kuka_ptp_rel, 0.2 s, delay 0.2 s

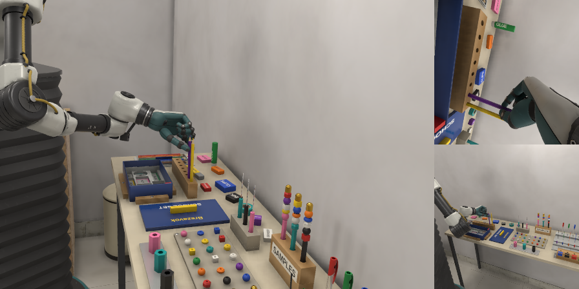R joints -29 31 108 -46 -58 20, 301 -505 139, -3 -89 -46, 100 -3 0, 0, tips 15 36 124, 16 54 125, 6 44 72, -10 40 64, -21 39 58. Torso joints 433. Base. Camera -505 -1279 494, 74 61 -29, 65 -76 5

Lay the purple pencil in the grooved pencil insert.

PTP_REL {A1 0.62, A2 4.49, A3 5.03, A4 8.05, A5 -4.14, A6 -3.84}
SET_index({index_x 0.2, index_y -1.2, index_z -0.3})
SET_middle({middle_x 0.0, middle_y 0.0, middle_z -0.9})
SET_ring({ring_x 0.0, ring_y -0.1, ring_z -1.5})
SET_little({little_x 0.7, little_y 1.1, little_z -1.6})
